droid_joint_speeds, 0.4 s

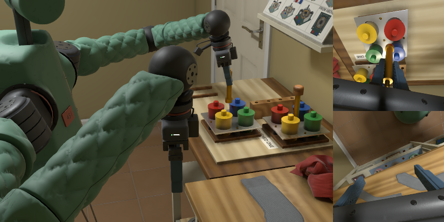R joints 113 86 -85 136 -68 108 -127, 448 -425 1124, 0 0 -100, 0 100 0, 110. L joints 76 60 -60 125 84 -101 53, 655 279 1033, 21 -3 -98, 15 99 0, 17. Torso joints 583. Base. Camera 436 -1180 1603, 0 91 -42, 100 -1 -4

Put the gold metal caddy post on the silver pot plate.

[0.00, 0.00, 0.00, 0.00, 0.00, 0.00, 0.00, 0.00, -0.11, -0.06, -0.07, 0.03, -0.15, 0.08, 0.07, 0.92, 0.001, 0.000, 0.000, 0.000]
